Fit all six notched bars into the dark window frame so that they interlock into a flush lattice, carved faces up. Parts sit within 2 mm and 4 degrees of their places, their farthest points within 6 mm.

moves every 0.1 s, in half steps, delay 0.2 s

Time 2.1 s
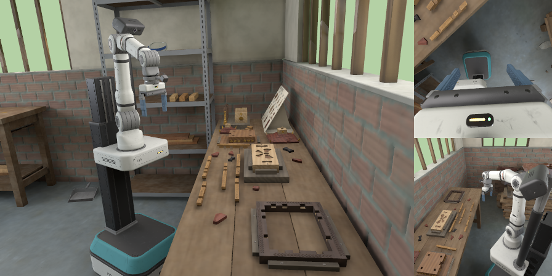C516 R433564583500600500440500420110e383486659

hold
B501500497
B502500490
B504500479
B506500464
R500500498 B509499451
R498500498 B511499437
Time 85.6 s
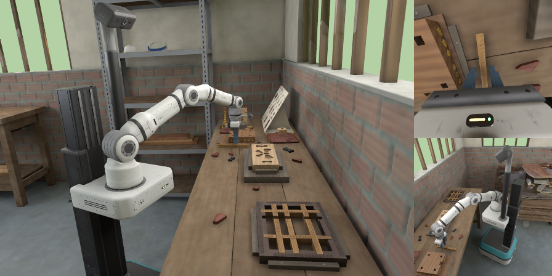C516 R529631674500600500480500402031e468550608

R500518500
R500514500
hold
hold
hold
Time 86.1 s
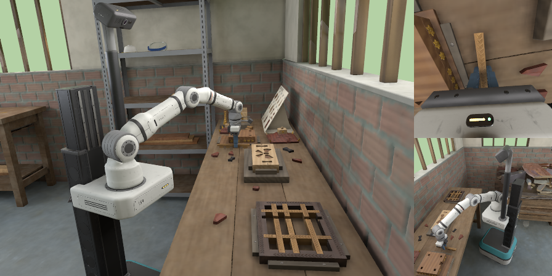C516 R529636674500600500480500402016e468551609

hold
R500494500
R500486500
R500466498
R501448492
R505434473
R509430448
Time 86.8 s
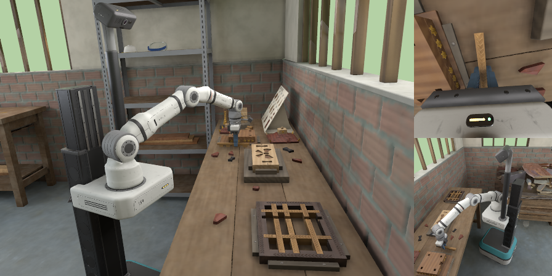C516 R529631674500600500480500402015e467548608

R513432416500498500500
R517438391
R518454375
R521472368
R521488368498498500500
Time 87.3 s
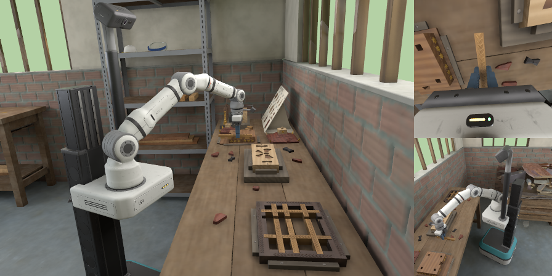C516 R532615655500600501481501402015e465527593

R521496368
R519500369498498500500
R521498366
R521498366
R521498368500498500500
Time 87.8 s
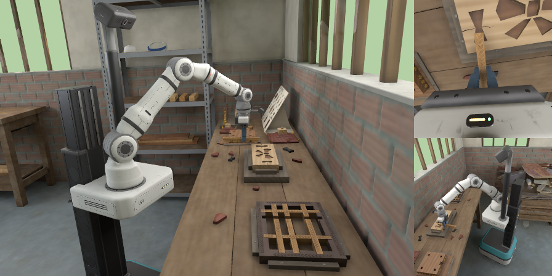C516 R537613621500600500482500402015e465515575

R519500369
R519500369
R521498368
R521498368498498500500
R521500368
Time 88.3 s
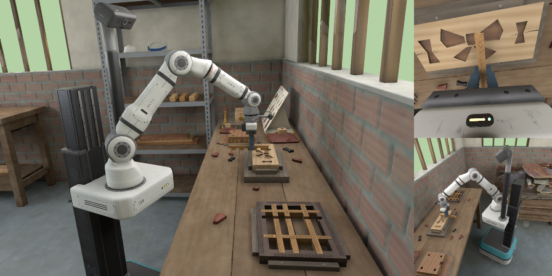C516 R542613586500600501483501401015e465509559

R519500367
R519500367
R521498368498498500500
R521500368
R521500368
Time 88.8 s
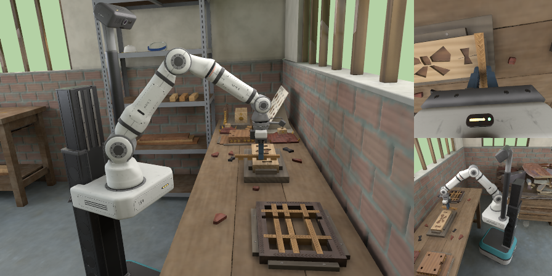C516 R547613552500600500484500401015e467509544

R521498368
R519500369500498500500
R519500369
R521500368
R521500368
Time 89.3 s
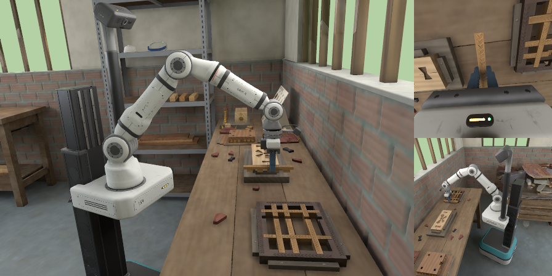C516 R552613518500600501486500401015e471513528

R519502371498498498500
R518506377
R516514387
R515526404500498500500
R512536423
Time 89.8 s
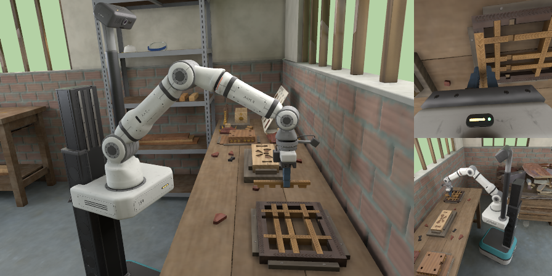C516 R556613488500600500487500401015e475520516

R508540446
R506538464
R503532481
R501528492
R500520498
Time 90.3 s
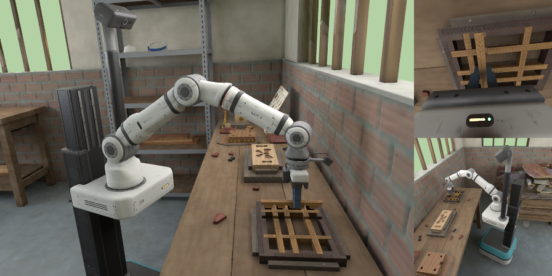C516 R559622469500600500488500401015e480531505

R498514500
R498508500
hold
hold
hold
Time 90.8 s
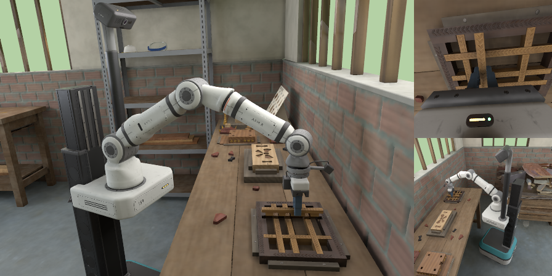C516 R559627468500600500488500401015e481534504

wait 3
R500508502
R502516502
R500522502
R500520502
R500520500
R500522500
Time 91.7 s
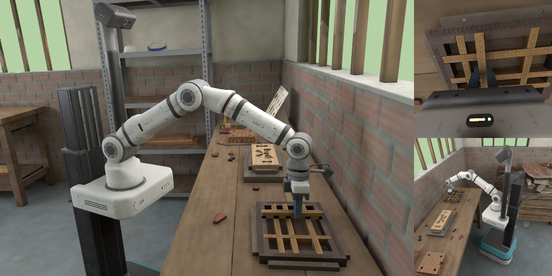C516 R559630468500600500488500401015e482535504

R498524500
R496524501
R498512498
R499510496
R504510499
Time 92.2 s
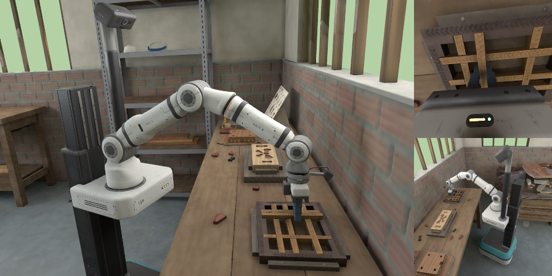C516 R559632468500600500488500401015e482536504

R506510501
R505510505
R501512508
R497512505
R494514503500498498500
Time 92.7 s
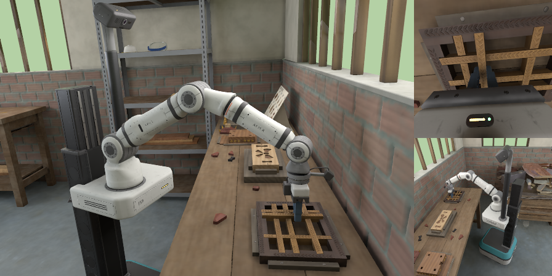C516 R559632468500600500488500401015e483536504

R496518503492498501500
R498522502486500502500
R500524502496500503500
R500524502512500500500
R500520502522500498500
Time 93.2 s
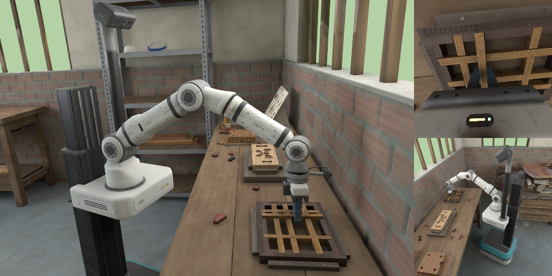C516 R559633468500600494488494401015e483535505

R500518502520500498500
R500518502506500501500
R500518502491500504500
R500520502482500503500
R500522502484500503500
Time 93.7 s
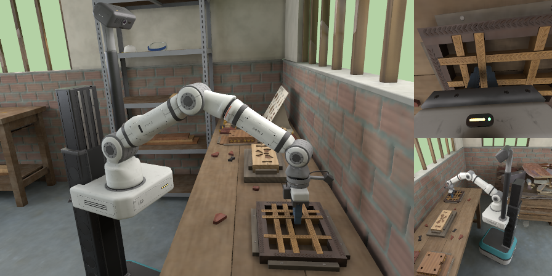C516 R559634468501600504488504401015e483538503

R498522502498500500500
R498522502508500501500
R498520502510500500500
hold
hold
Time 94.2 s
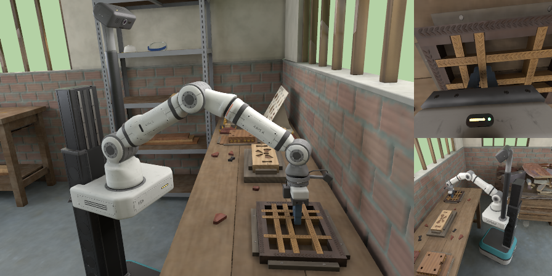C516 R559635468500600499488499401015e483537504

R500510502
R498502502500500500515
hold
R498500502
hold
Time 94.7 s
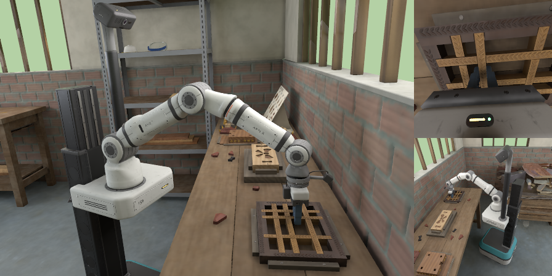C516 R559635468500600500488500401015e483537504

hold
hold
hold
R500492500
R502482500
R506466499
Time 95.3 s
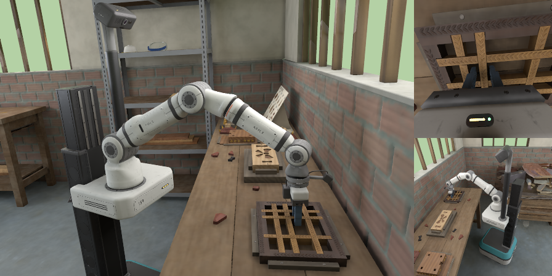C516 R559635469500600500488500401030e483537504

R514460498500500500470
R530468497
R540484495
R534498496
R518502499
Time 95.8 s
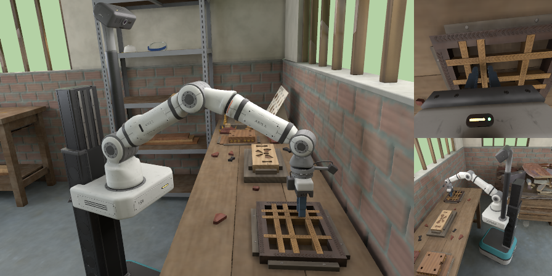C516 R565627468500600500488500401014e484539504

R506504501
R502508500
R500514500
R500518500
R500518498
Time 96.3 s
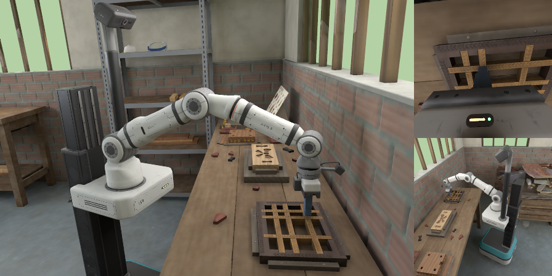C516 R567629468500600500488500401000e486543504

R499516494
R495514497
R494518501
R496520503
R499524504
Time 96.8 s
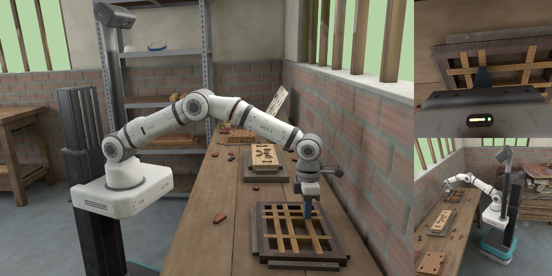C516 R567631468501600500488500401000e486543503

R502526502
R504528499
R502530498
R499532496
R498532498
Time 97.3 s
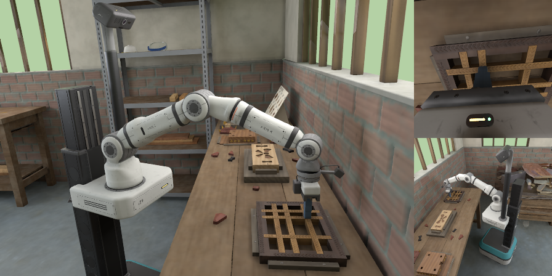C516 R567631468501600500488500401000e487544503

R498534502
R498536502
R498536500
hold
hold
R500518500
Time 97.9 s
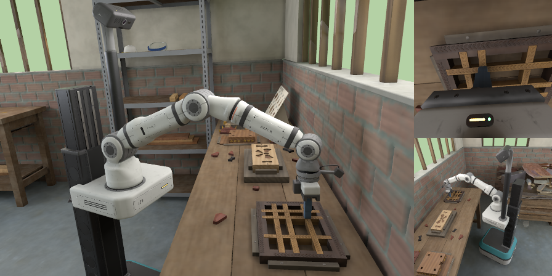C516 R567631468501600499488499401000e487544503

R500502502502500502530
R500494502
R498484500500500500500
R492464499
R481446497
R462436495
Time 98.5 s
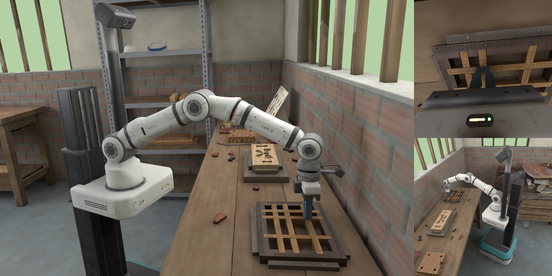C516 R567629468500600500488500401017e486542504

R448432491
R445430490
R454432492
R471446497
R487462498
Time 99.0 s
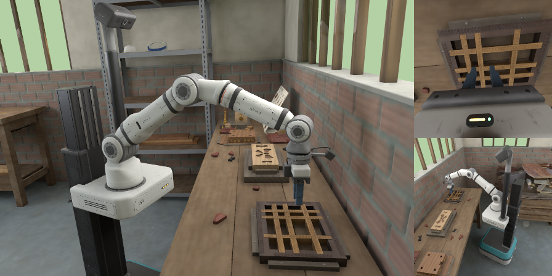C516 R557614466500600500488500401030e477528505

R498480498
hold
hold
hold
hold
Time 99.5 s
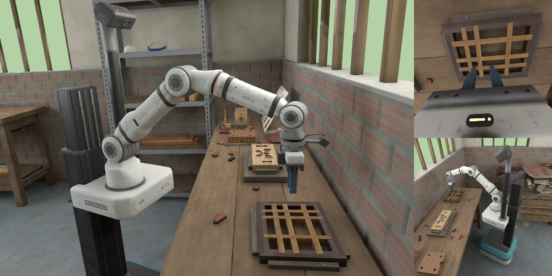C516 R554605466500600500488500401030e473523506

hold
hold
hold
hold
hold
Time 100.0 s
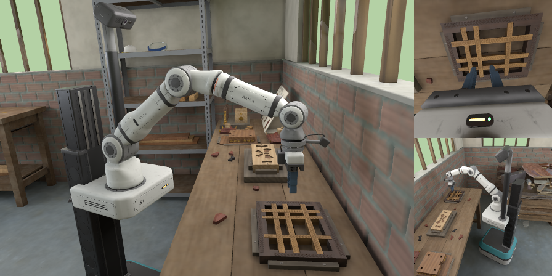C516 R554605466500600500488500401030e473523506

hold
hold
hold
hold
hold
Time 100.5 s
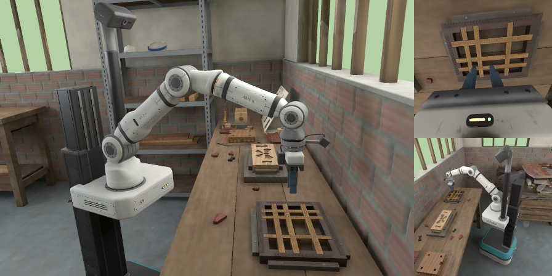C516 R554605466500600500488500401030e473523506

done
